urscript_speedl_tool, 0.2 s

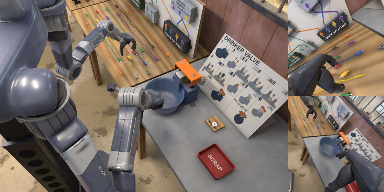R 10 745 534, 0 100 0, 52 0 85, 96, tips 15 -12 123, 24 105 124, 6 106 125, -10 40 66, -22 39 60. L -101 925 1097, 0 100 0, -79 0 -61, 65, tips 15 -6 125, 23 -86 126, 6 -86 126, -10 -40 66, -22 -40 59. Base. Camera 978, 0 78 63, 100 1 0

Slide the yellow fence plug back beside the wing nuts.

speedl(in_tool([0.000, 0.000, 0.000, 0.00, 0.00, 0.00]), a=5) # right
rq_move(0) # right
set_thumb([0.000, 0.000, 0.000]) # right
set_index([0.000, 0.000, 0.000]) # right
set_middle([0.000, 0.000, 0.000]) # right
set_ring([0.000, 0.000, 0.000]) # right
set_little([0.000, 0.000, 0.000]) # right
speedl(in_tool([0.007, 0.004, 0.012, -0.03, -0.01, -0.04]), a=5) # left
rq_move(132) # left
set_thumb([0.000, -0.032, -0.001]) # left
set_index([0.000, 0.032, 0.001]) # left
set_middle([0.000, 0.042, 0.000]) # left
set_ring([0.000, 0.000, 0.000]) # left
set_little([0.000, 0.000, 0.000]) # left
set_base([0.000, 0.000, 0.00])
